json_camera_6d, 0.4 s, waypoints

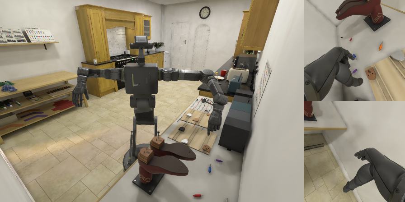R -499 5 1024, 1 90 43, -3 43 -90, 96, tips 15 -12 123, 21 106 124, 4 106 125, -13 107 122, -28 104 102. L 397 202 953, 1 90 44, 51 -38 77, 44, tips 15 -6 124, 15 -87 125, 6 -44 74, -10 -40 66, -21 -39 60. Base. Camera 778, 0 -90 -44
{"right": {"position": [-0.499, 0.005, 1.024], "rotation": [0.999, 0.010, -0.032, -0.033, 0.434, -0.900], "gripper": 0.096, "thumb": [0.015, -0.012, 0.123], "index": [0.021, 0.106, 0.124], "middle": [0.004, 0.106, 0.125], "ring": [-0.013, 0.107, 0.122], "little": [-0.028, 0.104, 0.102]}, "left": {"position": [0.397, 0.202, 0.953], "rotation": [-0.858, -0.222, 0.463, 0.514, -0.381, 0.768], "gripper": 0.044, "thumb": [0.015, -0.006, 0.124], "index": [0.015, -0.087, 0.125], "middle": [0.006, -0.044, 0.074], "ring": [-0.010, -0.040, 0.066], "little": [-0.021, -0.039, 0.060]}, "base": [0.000, 0.000, 0.000]}

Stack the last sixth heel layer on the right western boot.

{"right": {"position": [-0.499, 0.006, 1.024], "rotation": [0.999, 0.009, -0.032, -0.033, 0.435, -0.900], "gripper": 0.096, "thumb": [0.015, -0.012, 0.123], "index": [0.021, 0.106, 0.124], "middle": [0.004, 0.106, 0.125], "ring": [-0.013, 0.107, 0.122], "little": [-0.028, 0.104, 0.102]}, "left": {"position": [0.403, 0.340, 1.019], "rotation": [-0.861, -0.223, 0.458, 0.509, -0.384, 0.770], "gripper": 0.045, "thumb": [0.015, -0.005, 0.124], "index": [0.015, -0.088, 0.125], "middle": [0.006, -0.044, 0.074], "ring": [-0.010, -0.040, 0.066], "little": [-0.021, -0.039, 0.059]}, "base": [0.000, 0.000, 0.000]}
